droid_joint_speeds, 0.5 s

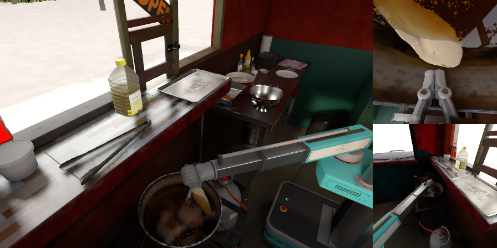R joints -51 195 195 -21 -110 123, 604 584 789, 4 -48 -88, 97 24 -8, 0. Torso joints 461. Camera 271 1164 1628, 47 -67 -57, -82 -57 0

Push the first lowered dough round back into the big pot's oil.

[0.00, -0.003, -0.003, -0.04, -0.01, 0.14, 1.00, 0.000]
